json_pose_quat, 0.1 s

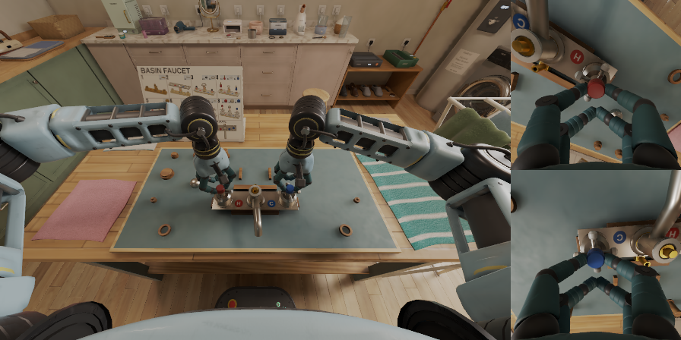R 417 -104 116, -1 0 -100, 6 100 0, 17, tips 18 -17 130, 19 17 131, -19 6 127, -19 -5 127. L 415 109 117, 0 1 -100, -51 86 1, 17, tips 18 17 131, 19 -17 131, -19 -5 127, -19 6 127. Base. Head 0 51. Camera 131 -1 534, 63 0 -78, 0 -100 0
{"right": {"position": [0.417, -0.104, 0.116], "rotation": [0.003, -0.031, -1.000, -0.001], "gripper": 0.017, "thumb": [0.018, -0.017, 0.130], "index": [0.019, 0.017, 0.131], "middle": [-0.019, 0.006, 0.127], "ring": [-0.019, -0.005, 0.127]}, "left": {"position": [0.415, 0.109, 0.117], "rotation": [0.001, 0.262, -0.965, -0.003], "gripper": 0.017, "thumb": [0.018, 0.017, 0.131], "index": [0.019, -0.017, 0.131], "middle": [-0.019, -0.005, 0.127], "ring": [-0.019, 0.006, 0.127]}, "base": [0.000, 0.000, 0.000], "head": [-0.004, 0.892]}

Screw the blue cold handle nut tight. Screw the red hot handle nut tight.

{"right": {"position": [0.417, -0.103, 0.118], "rotation": [0.004, -0.031, -1.000, -0.001], "gripper": 0.003, "thumb": [0.019, -0.004, 0.125], "index": [0.019, -0.004, 0.121], "middle": [-0.019, -0.004, 0.121], "ring": [-0.019, 0.006, 0.121]}, "left": {"position": [0.415, 0.110, 0.118], "rotation": [0.001, 0.263, -0.965, -0.003], "gripper": 0.003, "thumb": [0.018, 0.003, 0.125], "index": [0.017, 0.005, 0.121], "middle": [-0.019, 0.007, 0.121], "ring": [-0.019, -0.005, 0.121]}}
